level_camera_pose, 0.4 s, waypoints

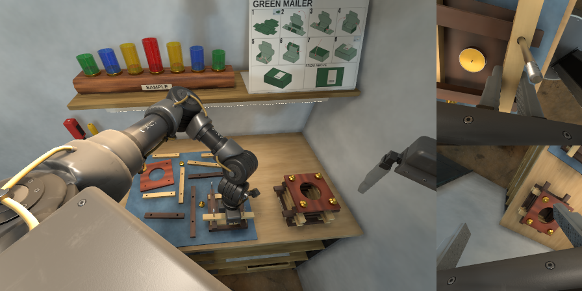R 319 294 137, 0 100 0, -73 0 68, 110. L 45 675 277, 0 100 0, 9 0 -100, 19. Base. Head 32 46. Camera 761, 0 72 70, 100 0 0
R580573284500600500427500568110 L511669319500600500509500400019 B500500500 E500500

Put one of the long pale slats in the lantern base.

L511670319500600500509500400034
